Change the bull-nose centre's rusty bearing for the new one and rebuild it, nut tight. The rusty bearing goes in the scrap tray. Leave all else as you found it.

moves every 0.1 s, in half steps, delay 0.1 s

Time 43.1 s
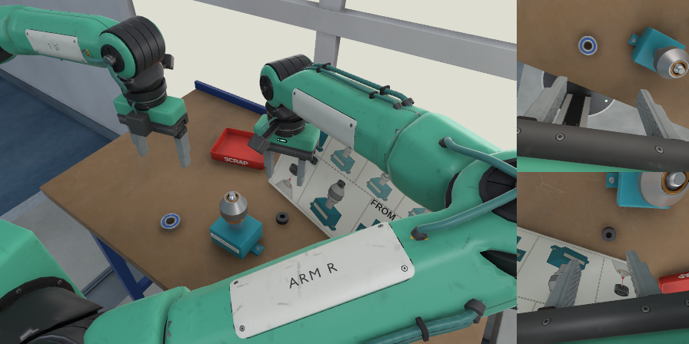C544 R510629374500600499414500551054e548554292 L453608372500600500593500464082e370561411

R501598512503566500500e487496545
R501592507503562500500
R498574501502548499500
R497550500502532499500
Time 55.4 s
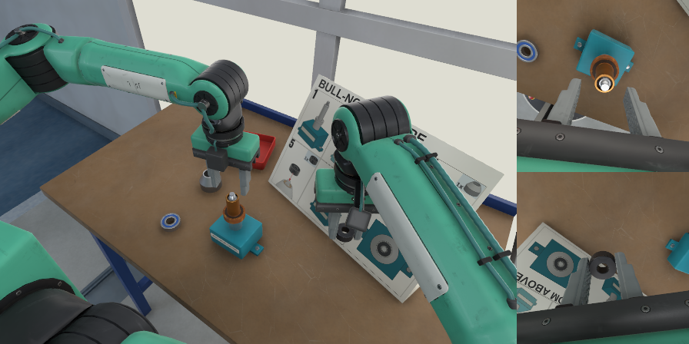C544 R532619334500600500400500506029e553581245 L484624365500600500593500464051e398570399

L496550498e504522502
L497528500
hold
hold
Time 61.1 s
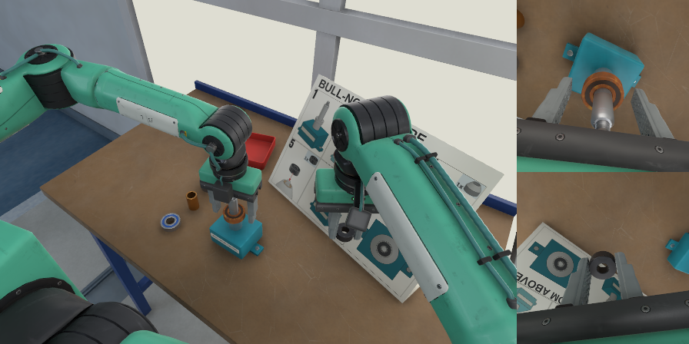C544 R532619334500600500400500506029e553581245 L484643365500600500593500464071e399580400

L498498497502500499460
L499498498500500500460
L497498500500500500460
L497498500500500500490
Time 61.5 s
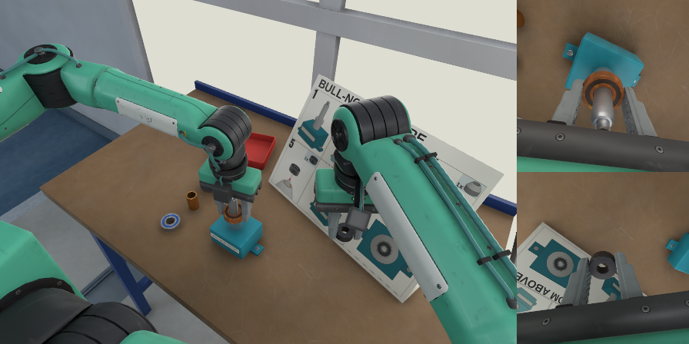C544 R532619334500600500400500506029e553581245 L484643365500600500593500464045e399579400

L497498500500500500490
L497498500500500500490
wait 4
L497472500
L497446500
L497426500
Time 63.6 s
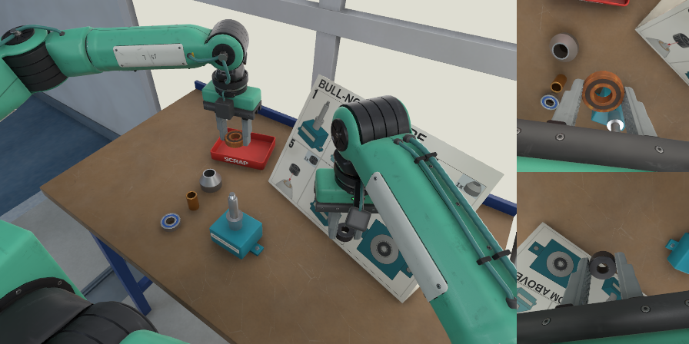C544 R532619334500600500400500506029e553581245 L485622406499600500593500464045e392573404

L498532608502500499500
L499546602
L500558594
L499574577502500499500
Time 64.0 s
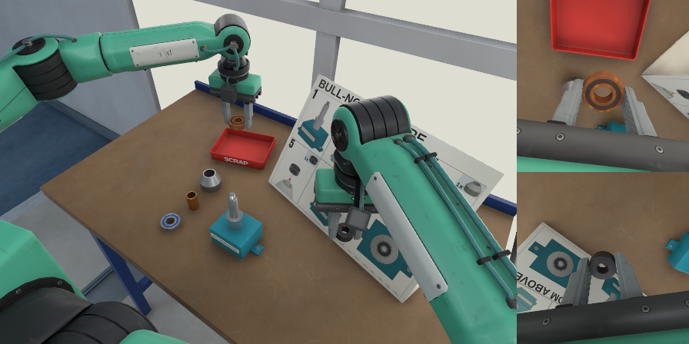C544 R532619334500600500400500506029e553581245 L485629426499600499593500464045e394578403

L500584556
L498576530
L499556508
L497528500
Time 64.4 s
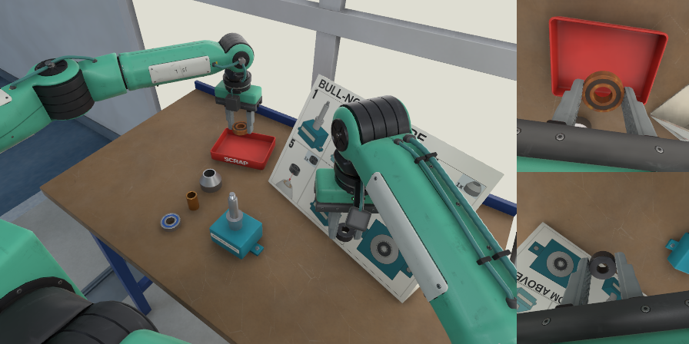C544 R532619334500600500400500506029e553581245 L485646439499600500593500464045e400589401

L499508498
hold
L498498497
L496500498
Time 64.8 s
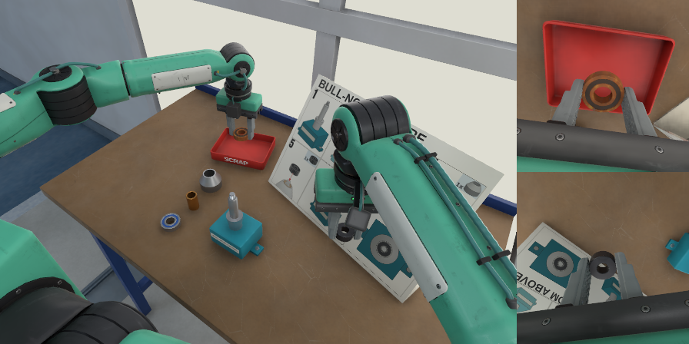C544 R532619334500600500400500506029e553581245 L485649440500600500593500464045e400590400

L496520498
L496542498
L498554497
L498552497
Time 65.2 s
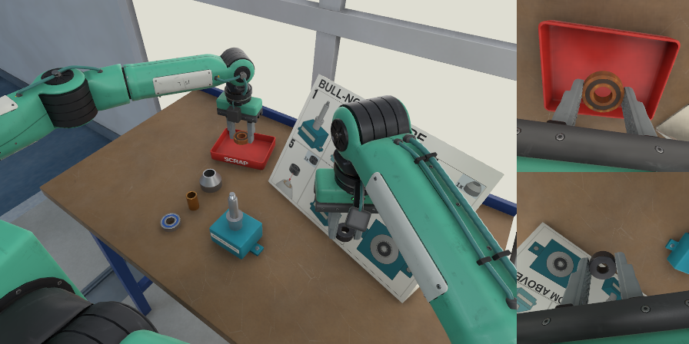C544 R532619334500600500400500506029e553581245 L485655440500600500593500464045e400594400

L498540497
L496524498500500500518
L496510498
hold
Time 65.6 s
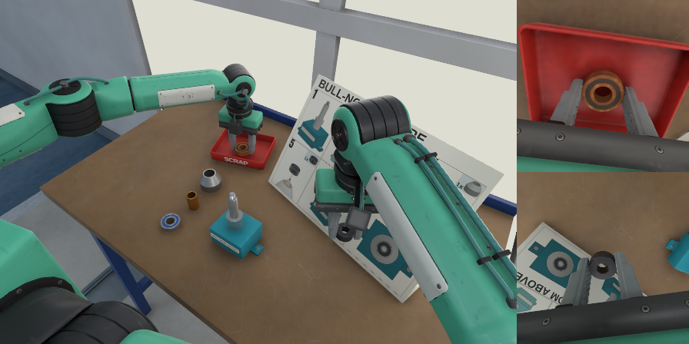C544 R532619334500600500400500506029e553581245 L485663440499600500593501464063e401597399

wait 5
L496496498
hold
hold
hold
L496472498
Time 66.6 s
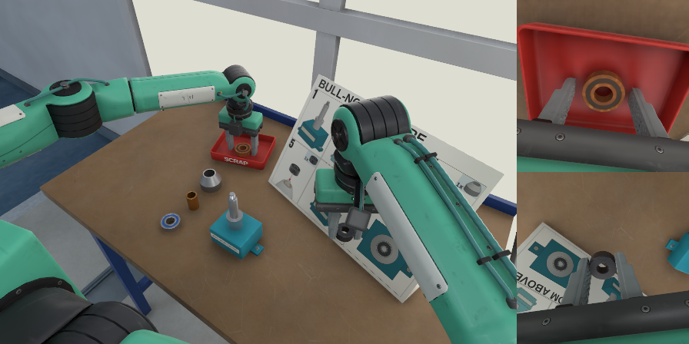C544 R532619334500600500400500506029e553581245 L485663440499600500593500464063e401597399

L495450496
L491444489
L484456477500500500508
L465468451
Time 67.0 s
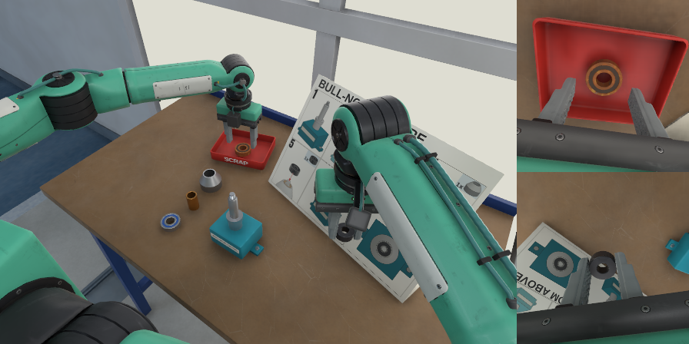C544 R532619334500600500400500506029e553581245 L484654438500600500593500464063e399593401

L447476425
L435482406
L433488400e423478535
L434494399e430482527
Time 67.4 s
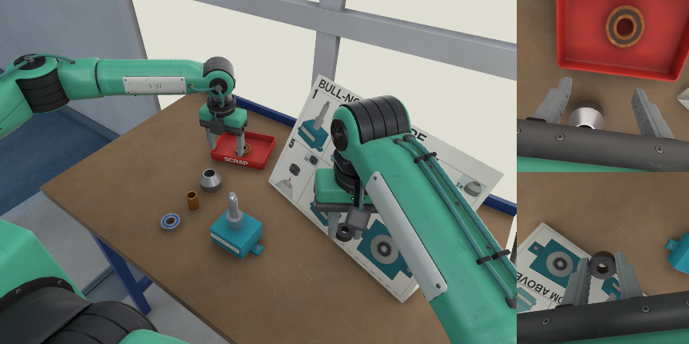C544 R532619334500600500400500506029e553582245 L472650420500600501593500464071e379587412

L433496400
L433496400
L431500399
L434502399
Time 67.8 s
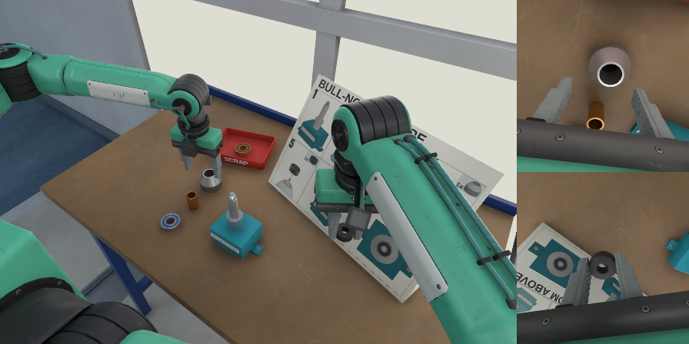C544 R532619334500600500400500506029e553581245 L460649402500600501593500464071e370585415

L435504401
L436508405
L444512415
L459518438
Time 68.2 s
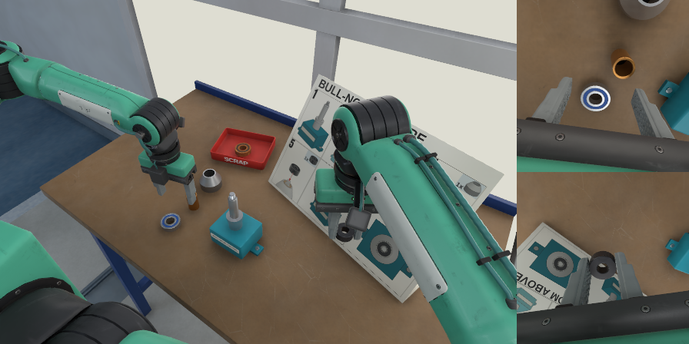C544 R532619334500600500400500506029e553581245 L448651382500600501593500464071e363584417

L476522463
L488516484
hold
hold
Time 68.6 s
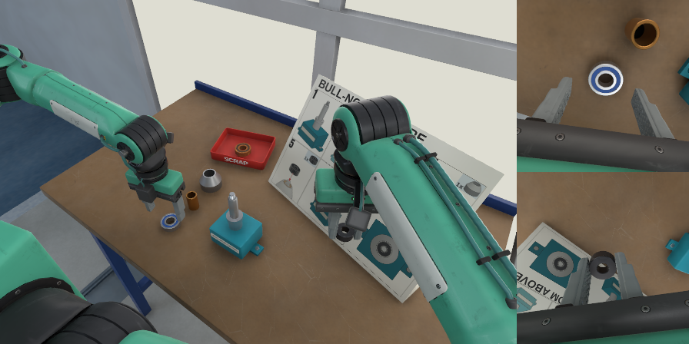C544 R532619334500600500400500506029e553581245 L443654376500600500593500464071e362586417

hold
hold
hold
L500500500
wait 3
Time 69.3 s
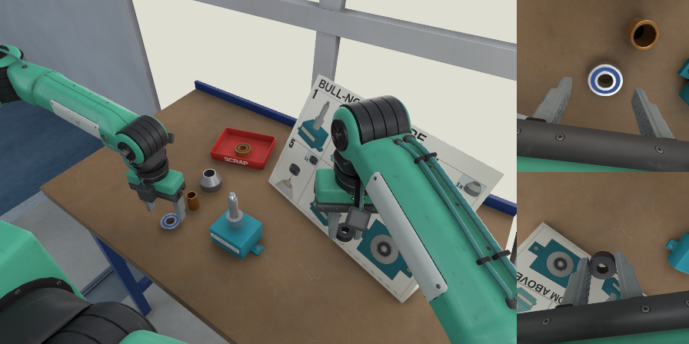C544 R532619334500600500400500506029e553581245 L444655376500600500593500464071e362586417

L500522497
L502542496
L503546498
L500532500
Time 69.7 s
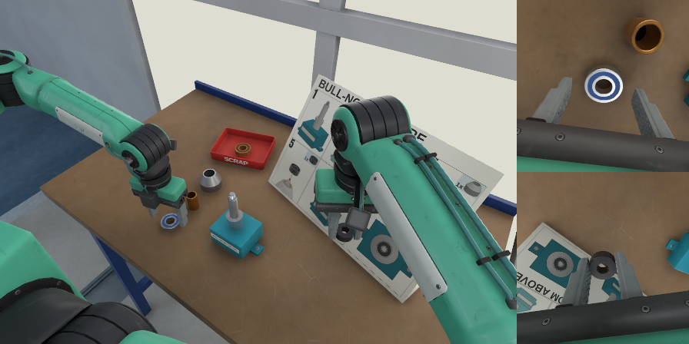C544 R532619334500600500400500506029e553581245 L444660375500600500593500464071e363589417

L497518500
hold
hold
L499498498502500499460
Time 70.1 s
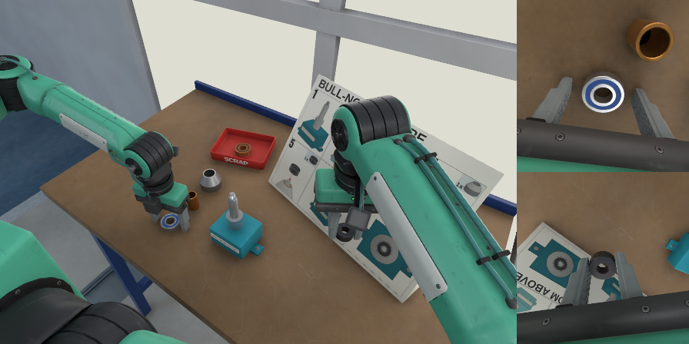C544 R532619334500600500400500506029e553581245 L444664376500600500593500464071e363592417

L499498498502500499460
L497498500500500500460
L497498500500500500460
L497498500500500500490
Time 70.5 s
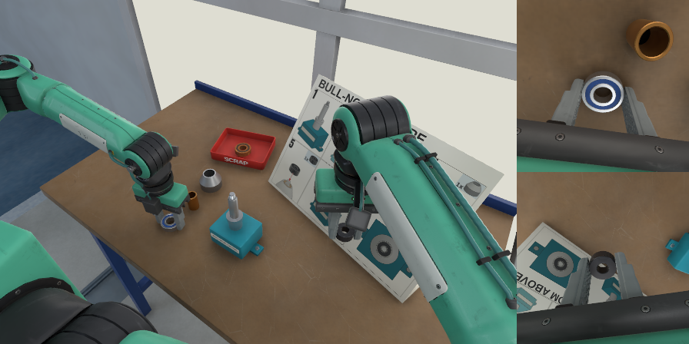C544 R532619334500600500400500506029e553581245 L444664376500600500593500464045e363592417

L499498498500500500490
L499498498500500500490
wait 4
L497472500
L499444498
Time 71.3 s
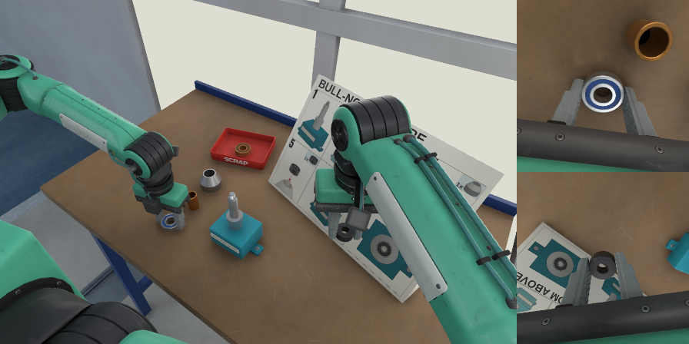C544 R532619334500600500400500506029e553581245 L445662376500600500593500464045e363591417

L502416499e497450500
L508400497e506442495
L516392495e515440491
L525396490e521444488
